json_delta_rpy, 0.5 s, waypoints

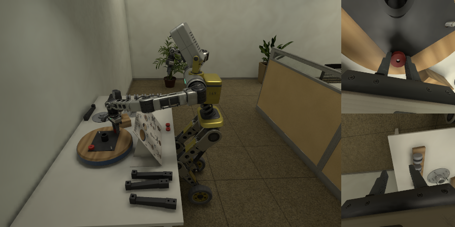R 231 -570 273, 20 0 -98, -16 99 -3, 52. L 587 148 81, 0 0 -100, 69 -73 0, 33. Base. Camera 217 1204 839, -1 -86 -51, -100 0 1

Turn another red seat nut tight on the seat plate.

{"right": {"position": {"x": -0.2, "y": 0.3, "z": 0.4}}, "left": {"position": {"x": 0.3, "y": 1.0, "z": 0.0}, "rotation": {"roll": 0.0, "pitch": 0.0, "yaw": -48.5}, "grip": 0.25}, "base": {"forward": -0.1, "left": 0.0, "turn_left": 0.0}}
